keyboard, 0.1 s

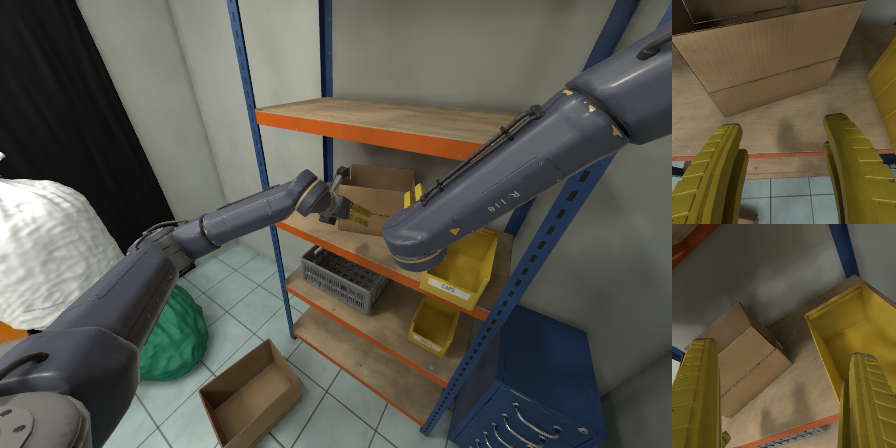R 235 307 494, 47 33 82, 56 61 -56, 110. L 50 390 619, 49 63 60, 83 -13 -54, 76. Camera 555, 0 56 83, 100 0 0

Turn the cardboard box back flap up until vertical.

L> a2 s3 z33
